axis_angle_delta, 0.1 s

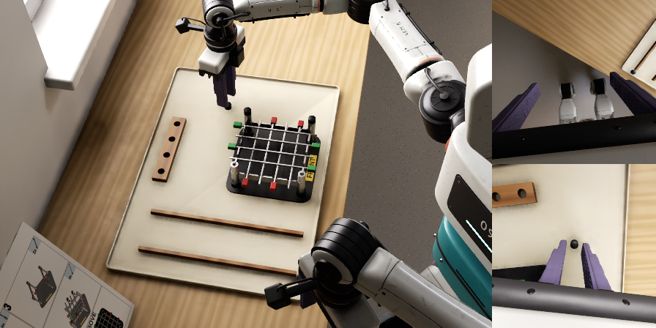R 301 -665 44, 0 0 -100, -79 -61 0, 28. L 441 24 263, 0 0 -100, 0 -100 0, 128. Camera 704 362 1260, -24 -55 -80, -90 44 -4

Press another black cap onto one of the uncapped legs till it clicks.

right position: -0.1 0.0 -0.4
left position: 0.0 0.0 0.0; rotation: 0.06 0.03 1.00 0.1
